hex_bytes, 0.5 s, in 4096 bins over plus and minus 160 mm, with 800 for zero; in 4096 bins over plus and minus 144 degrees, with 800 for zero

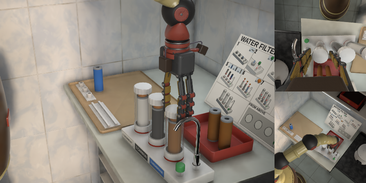R 99 482 906, 0 100 0, -51 0 86, 68. Base. Camera 1471, -1 42 91, 100 1 0

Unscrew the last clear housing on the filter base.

8097FD7FB7FF7FE53EDE9800800800
